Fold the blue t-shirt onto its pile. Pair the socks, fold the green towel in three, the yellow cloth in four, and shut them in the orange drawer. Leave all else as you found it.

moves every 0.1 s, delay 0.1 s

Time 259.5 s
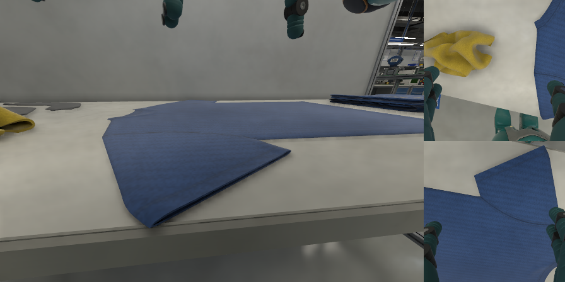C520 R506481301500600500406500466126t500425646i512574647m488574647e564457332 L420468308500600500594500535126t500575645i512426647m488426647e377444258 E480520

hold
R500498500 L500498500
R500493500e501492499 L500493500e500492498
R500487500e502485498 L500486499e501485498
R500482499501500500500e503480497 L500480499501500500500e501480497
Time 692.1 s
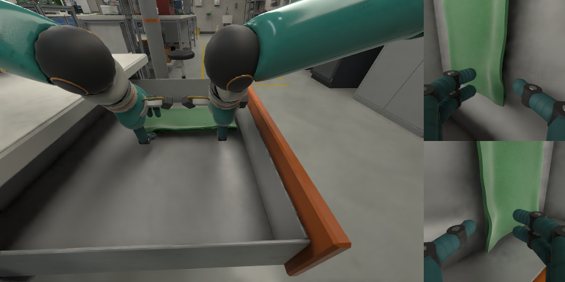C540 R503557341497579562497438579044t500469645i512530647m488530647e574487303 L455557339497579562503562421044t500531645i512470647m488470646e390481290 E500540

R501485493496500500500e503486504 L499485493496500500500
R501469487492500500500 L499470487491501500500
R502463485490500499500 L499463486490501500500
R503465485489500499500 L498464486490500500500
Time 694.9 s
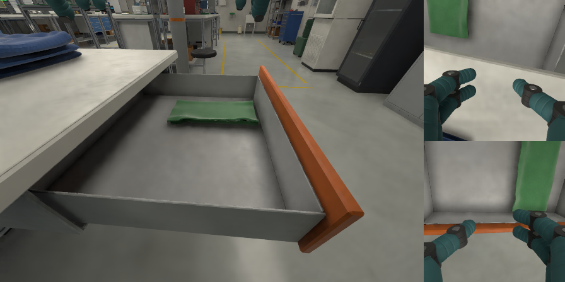C540 R511496319499598518495482598044t500469645i512530647m488530647e587449305 L454496317499599517504517402045t500531645i512470647m488469646e385441289 E500540

B454501570
B451501574
B449500577
B449500577
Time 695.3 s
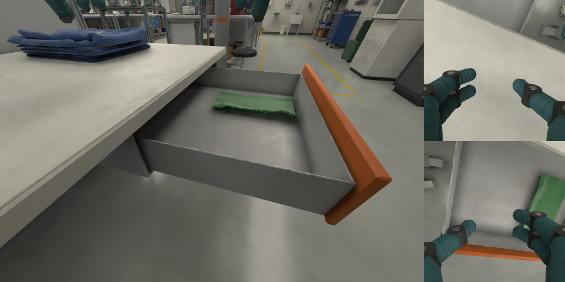C540 R511496319499598518495482598044t500469645i512530647m488530647e588449305 L454496317499598517504517402045t500531645i512470647m488469646e386441291 E500540

R501500499500500500500 B449501577
R501500500 B451501574
B454501571
B458501565
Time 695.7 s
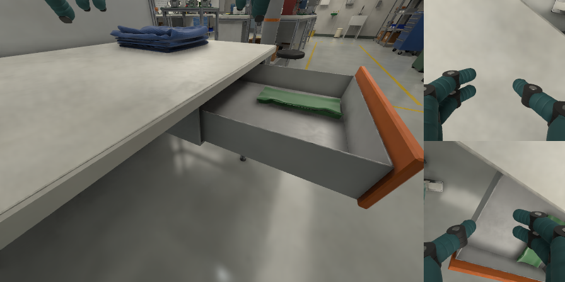C540 R511496319499598518495482598044t500469645i512530647m488530647e588449305 L454496317499598518504518402045t500531645i512470647m488469646e386441291 E500540

B462501557
B467501550
B473501541
B480501530
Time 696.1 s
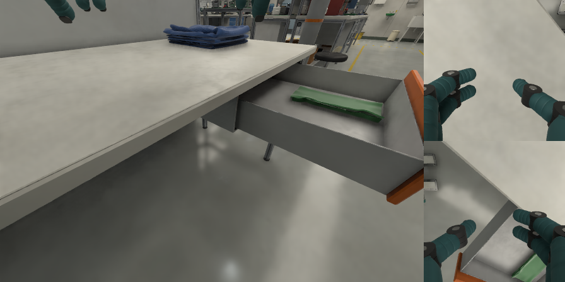C540 R511496319499598518495482598044t500469645i512530647m488530647e586449305 L454496317499598518504518402045t500531645i512470647m488469646e384441289 E500540

B488501519
B495501508
B499502504
B499505508
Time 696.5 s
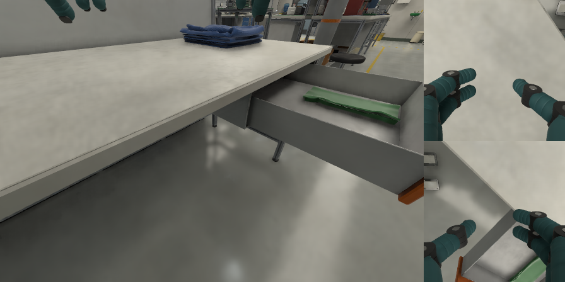C540 R511496319499598518495482598044t500469645i512530647m488530647e585449305 L454496317499598518504518402045t500531645i512470647m488469646e383441285 E500540

B497510515
B495514521
B493518528
B492521534
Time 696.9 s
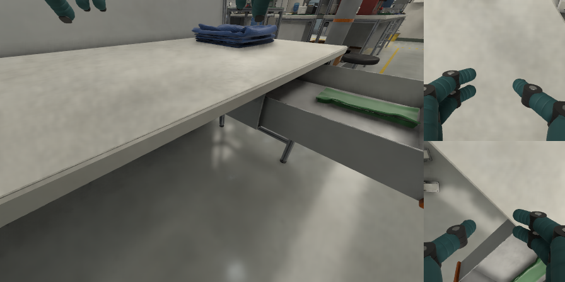C540 R511496319499598518495482598044t500469645i512530647m488530647e587449304 L454496317499598517504517402045t500531645i512470647m488469646e385441287 E500540

B491525538
B490528543
B489530547
B488532551
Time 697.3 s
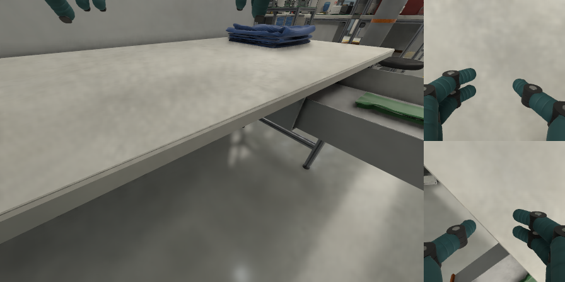C540 R511496319499598518495482598044t500469645i512530647m488530647e588449304 L454496317499598517504517402045t500531645i512470647m488469646e386441288 E500540

B487534553
B487535555
B487536557
B486537559
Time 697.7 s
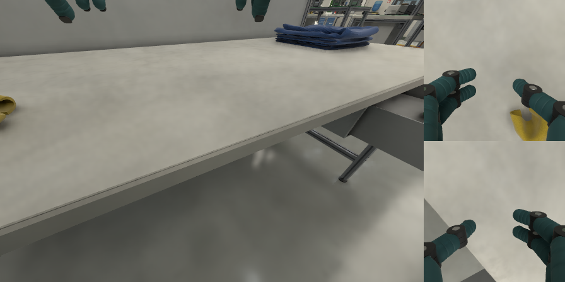C540 R511496319499598518495482598044t500469645i512530647m488530647e585449305 L454496317499598517504517402045t500531645i512470647m488469646e383441285 E500540

B486537558
B486536557
B487535555
B488533553
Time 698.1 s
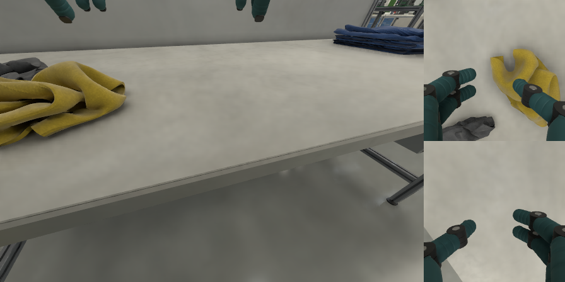C540 R511496319499598518495482598044t500469645i512530647m488530647e589449304 L454496317499598517504517402045t500531645i512470647m488469646e387441288 E500540

B488532551
B489530547
B490527542
B492524538
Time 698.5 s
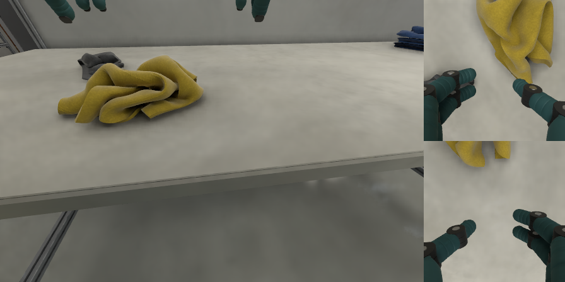C540 R511496319499598518495482598044t500469645i512530647m488530647e588449304 L454496317499598518504518402045t500531645i512470647m488469646e386441287 E500540

B493521533
B494517527
B495514522
B497510515
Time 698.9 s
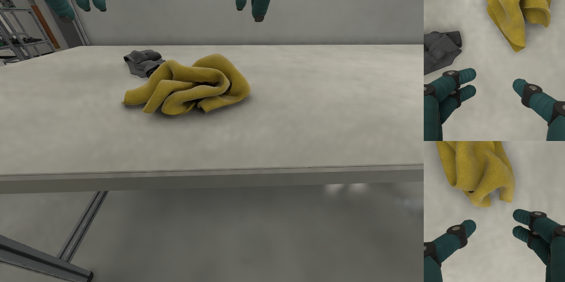C540 R511496319499598518495482598044t500469645i512530647m488530647e586449304 L454496317499598517504517402045t500531645i512470647m488469646e385441286 E500540

B498505508
hold
hold
hold
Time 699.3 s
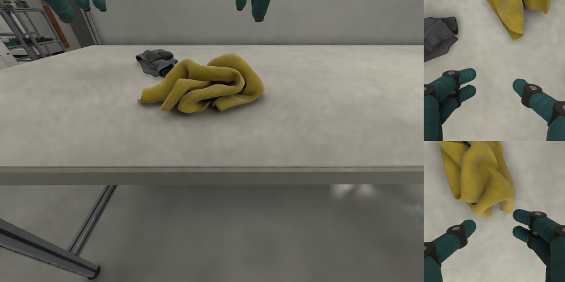C540 R511496319499598518495482598044t500469645i512530647m488530647e585449305 L454496317499598517504517402045t500531645i512470647m488469646e383441285 E500540

hold
hold
hold
hold
E500494
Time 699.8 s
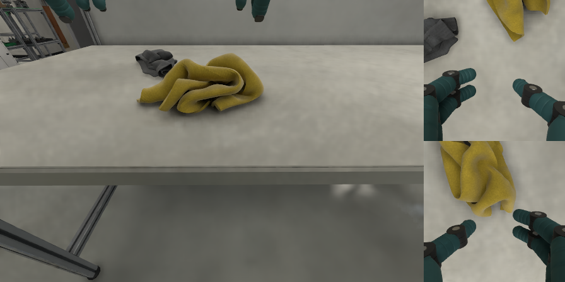C540 R511496319499598518495482598044t500469645i512530647m488530647e585449305 L454496317499598517504517402045t500531645i512470647m488469646e383441285 E500540

E500476
E500453
E500440
E500449
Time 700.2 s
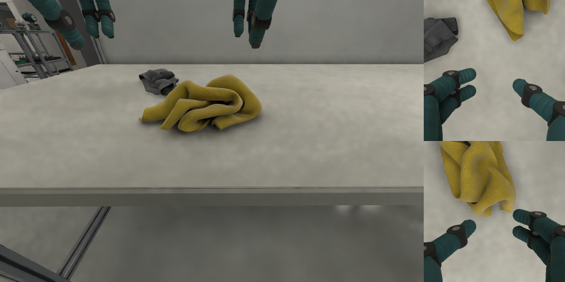C533 R511498318499598518495482598044t500469645i512530647m488530647e585452304 L454498316499598517504517402045t500531645i512470647m488469646e383443284 E500533

hold
hold
hold
hold
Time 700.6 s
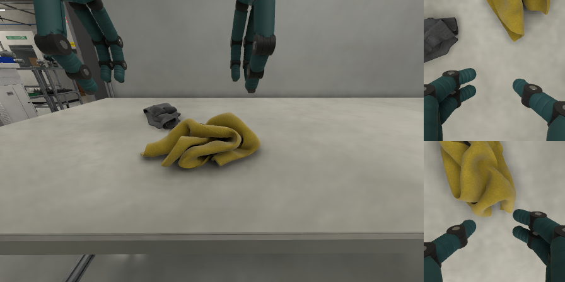C525 R511501317499598518495482598044t500469645i512530647m488530647e585455303 L453501315499598517504517402045t500531645i512470647m488469646e383446283 E500525

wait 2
R500500500500499500500 L500500500500499500500
R501500499500492499500 L501500500500492499500
R503499499500485499500 L502499500500485499500
R504499499500482499500 L503498499500482499500
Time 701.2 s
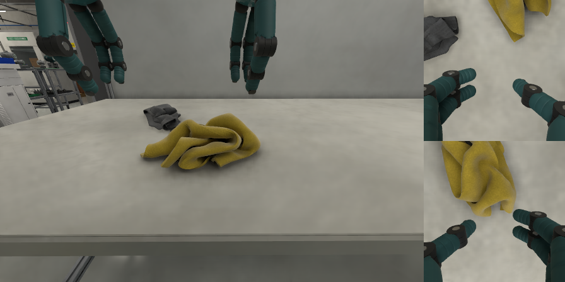C525 R511501317499598518490482598044t500469645i512530647m488530647e585455303 L454501315499598517509517402045t500531645i512470647m488469646e383446283 E500525

R504499499500482498500 L503499499500482498500
R504499499499482498500 L503499500500482498500
R503499498499482498500t500499500 L503499500499482498500t500501500i500499500
R503499498500482498500 L503499499499482498500
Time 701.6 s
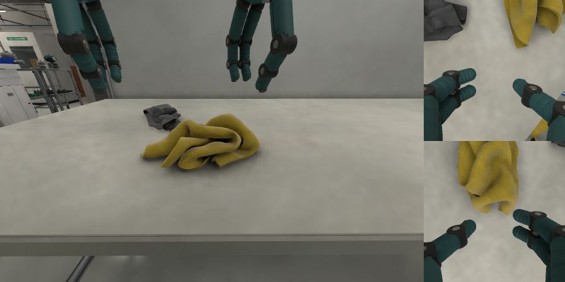C525 R513501317496598517463483591044t500469645i512530647m488530647e588455302 L455501315497598517536517408045t500531645i512470647m488469646e385446285 E500525

R504499498500482498500 L502499499500482499500
R504499499500482498500 L502499499500482499500e505496503
R503499499500482498500 L503499500500482498500
R503499499499482499500 L503499500500482498500
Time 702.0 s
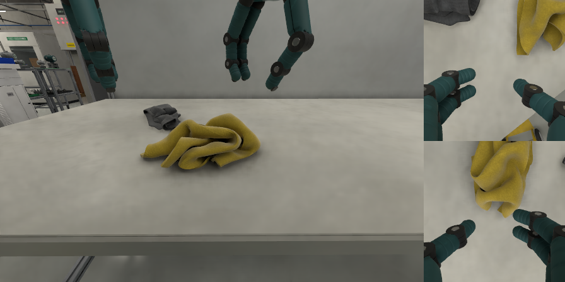C525 R514500316494599516439484578045t500468645i512530647m488530647e590456301 L456500314494599515560516422046t500532645i512469647m488469646e387445287 E500525

R503499499499482499500i500501500m500501500 L502499499499482499500m500499500
R504499499500482498500 L503499500500482499500
R504499498500482498500 L503499500500482498500
R503499498500483498500 L502499499500482498500
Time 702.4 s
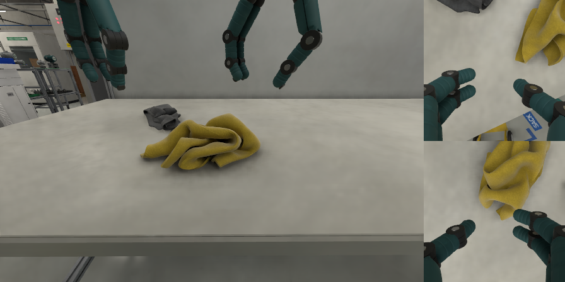C525 R516500315492599513420486558046t500468645i512531647m488531647e592456300 L457500314493599513580514441046t500532645i512469647m488469646e389444288 E500525

R503499499500483498500 L502499499500482498500e504495501
R503499499500482498500 L503499500499482499500
R504499499499482499500 L503498500499482499500i500499500
R504499499499482499500 L503499500500482498500
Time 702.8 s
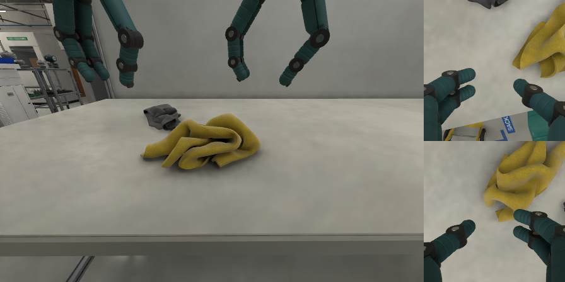C525 R517499315492599511407488534046t500468645i512531647m488531647e594456299 L458499314492599511593511466046t500532645i512469647m488469646e391443289 E500525

R503499499500482498500 L503499499500482498500
R503499499500482498500 L502499499500482498500
R503499499500482498500e503496498 L502499500500482499500
R504499499500482498500 L502499500500482499500
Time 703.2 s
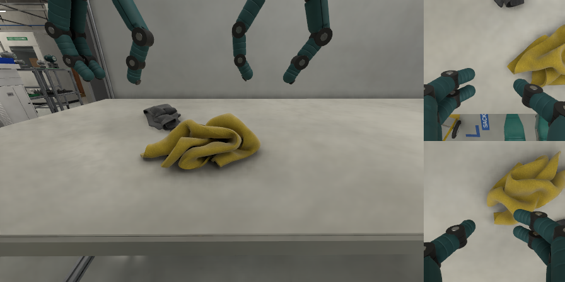C525 R519499314491599509401491507046t500468645i512531647m488531647e595457298 L459499313492599508599509493046t500532645i512469647m488469646e392443290 E500525

R503499498500482498500t500499500i500501500m500501500 L503499500500482498500t500501500m500499500
R503499498499482498500 L503499499500482498500
R503499499499482498500 L502498499500482498500
R503499499500482498500 L502499500499482499500
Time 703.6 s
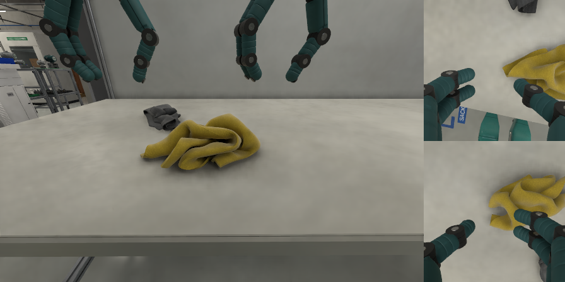C525 R520498313492599506402493479047t500467645i512532647m488532647e596456298 L460498313492599506598506521047t500533645i512469647m488468646e393442291 E500525

R503499499500482499500 L502499500499482499500
R503499499500482499500 L503499499500482498500e501495499
R503499499500483498500 L503499499500482498500i500499500
R503498498500483498500 L502499500500482498500
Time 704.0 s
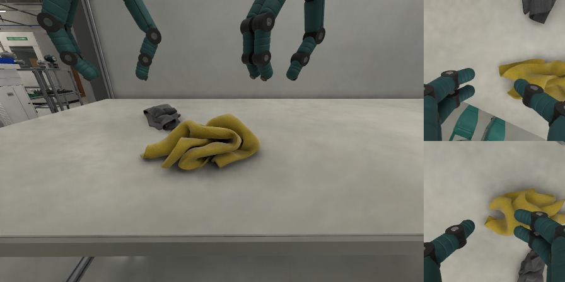C525 R522498313493600504414496450047t500467645i512532647m488532647e596457298 L462498313494600504587504550048t500533645i512469647m488468646e394441291 E500525

R503498498500482498500 L502499500500482499500
R504499499500482498500 L502499499500483499500
R503499499499482498500 L503499499500483498500
R503499499499482498500 L502499500499482498500
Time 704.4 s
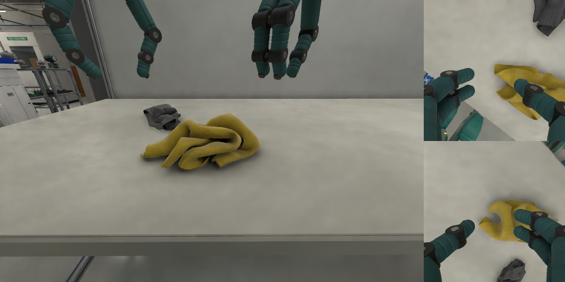C525 R523497312495600502428498431047t500467645i512532647m488532647e597457298 L463497313495600502572502569048t500533645i512468647m488468646e394440291 E500525

R503499499500482499500t500499500i500501500m500501500 L502499500499482498500t500501500m500499500
R503499499500482499500e502493498 L503499500500482499500
R503499498500482498500e503486497 L503498499500482499500
R503498498500483498500 L502498499500482498500
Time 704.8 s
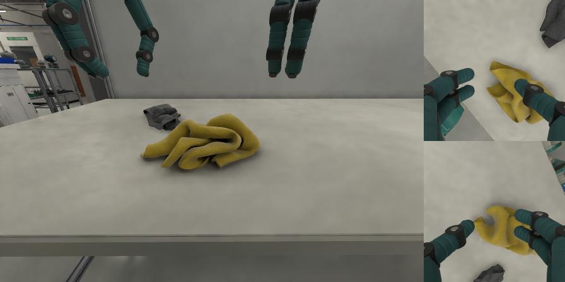C525 R524497312497600501450499413048t500467645i512532647m488532647e597457297 L464497313497600501550501586049t500533645i512468647m488468646e395440291 E500525

R504499498500482498500 L502499500500482498500
R503499499500482498500 L502499500500482498500
R503499499500484498500 L502499499500483499500e500495498
R502499499500490499500 L501499499500490499500
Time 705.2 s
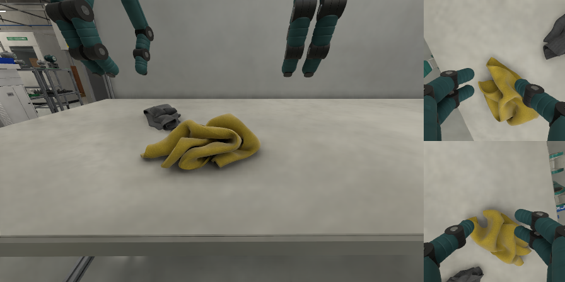C525 R526496311500600500478500402049t500466645i512533647m488532647e597455297 L465496312500600500521500598049t500534645i512468647m488467646e394439290 E500525

L501500500
hold
hold
L503515500500493500500t500501500i500499500
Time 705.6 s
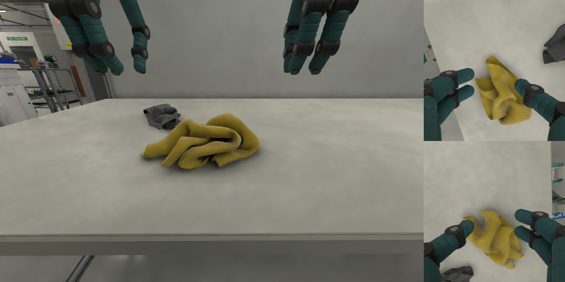C525 R527496311500600500484500401049t500466645i512533647m488532647e597455297 L465496312500600500516500599049t500534645i512468647m488467646e394438290 E500525

L506531499500487500500m500499500
L507535499499485500500i500499500
L506532499499485500500t500501500i500499500
L505528499500485500500i500499500
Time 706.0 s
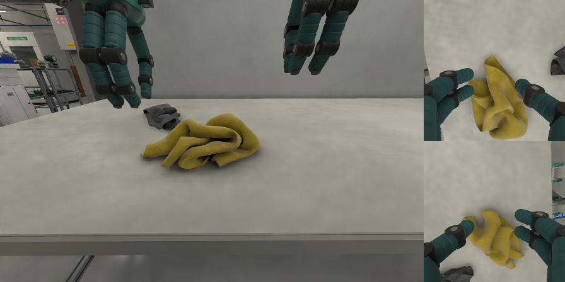C525 R527496311500600500484500401049t500466645i512533647m488532647e597455297 L468508312500600500497500600050t500534645i512467647m488467646e396443293 E500525

L503524499500486500500
L502521500500491500500
L501518500500496500500e503506503
L500516500e503504502
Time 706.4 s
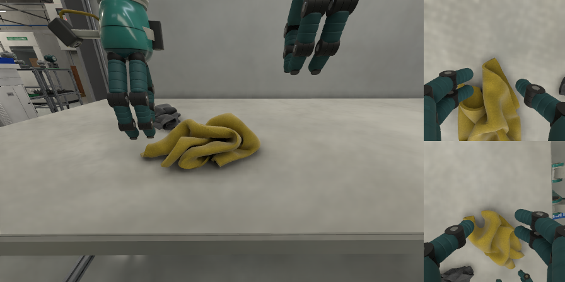C525 R526496311500600500484500401049t500466645i512533647m488532647e597455297 L469518312500600499480501598051t500535645i512466647m488467646e398448295 E500525

R500500500 L500515499
L500513500501499500500
L500512500
L501508500500499500500
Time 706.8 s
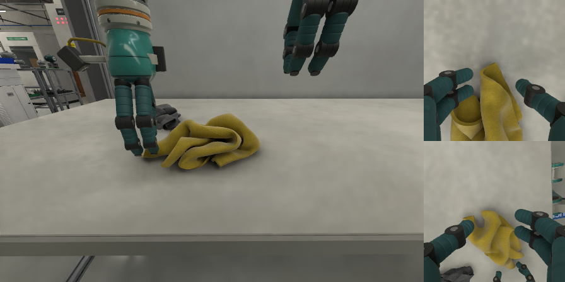C525 R526496311500600500484500401049t500466645i512533647m488532647e597455297 L469525312500600500479500598051t500535645i512466647m488467646e399451296 E500525

L500506500
L500503500500499500500
L500501500
hold
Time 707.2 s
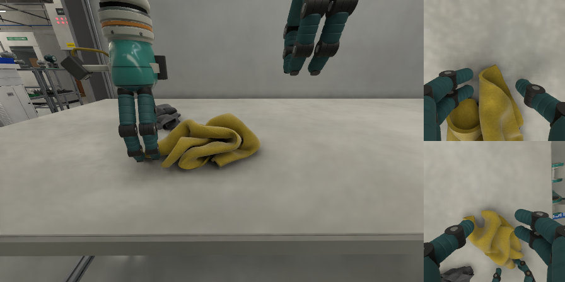C525 R526496311500600500484500401049t500466645i512533647m488532647e597455297 L469527312499600500477500597051t500535645i512466647m488467646e399452297 E500525

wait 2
L500501500
L500502500
L500503500
L500503500
L500502500
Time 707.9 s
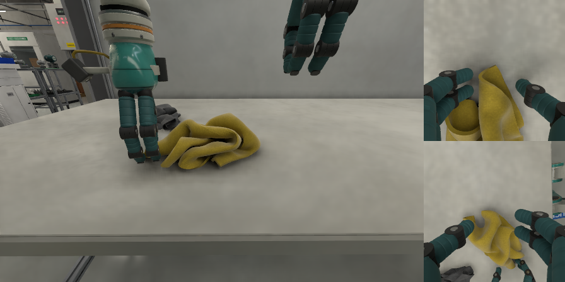C525 R526496311500600500484500401049t500466645i512533647m488532647e597455297 L469528312499600500477500597051t500535645i512466647m488467646e399453297 E500525

L500502500
L500502500
L500502500
hold
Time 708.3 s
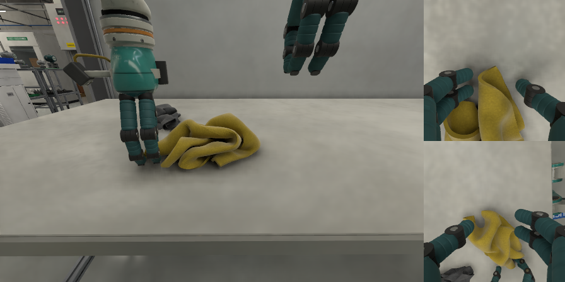C525 R526496311500600500484500401049t500466645i512533647m488532647e597455297 L469529312500600500477500597051t500535645i512466647m488467646e399453297 E500525

hold
hold
L500501500t500498500i500502500m500501500
L500502500t500492499i500506499m500505499
L500502500t500497500i500502500m500502500
